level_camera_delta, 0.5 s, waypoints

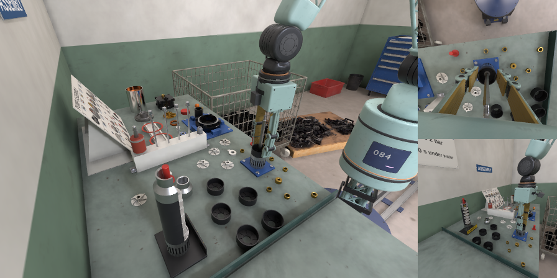R 189 414 582, 0 100 0, 28 0 -96, 57. Base. Camera 508, 0 55 83, 100 1 0

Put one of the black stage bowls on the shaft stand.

R500502500500500500515 B500500500
